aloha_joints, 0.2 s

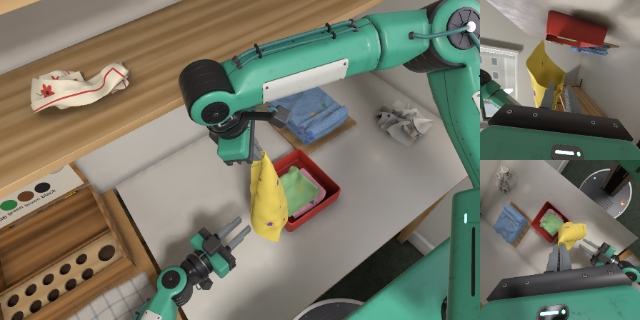R joints 134 -3 -101 78 131 -109 24, 462 77 418, -2 -35 -94, -79 58 -20, 2. L joints 40 71 -61 128 159 -24 -95, 449 136 172, 21 -97 -7, 98 21 0, 22. Torso joints 554. Base. Camera 134 279 938, 52 -26 -81, -53 -84 -7
[0.697, 1.243, -1.058, 2.237, 2.779, -0.410, -1.653, 0.20, 2.330, -0.053, -1.756, 1.364, 2.292, -1.898, 0.422, 0.02, 0.554, 0.000, 0.000, 0.000]

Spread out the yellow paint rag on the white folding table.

[0.701, 1.239, -1.062, 2.236, 2.775, -0.408, -1.648, 0.20, 2.330, -0.053, -1.756, 1.364, 2.292, -1.898, 0.421, 0.00, 0.554, 0.000, 0.000, 0.000]
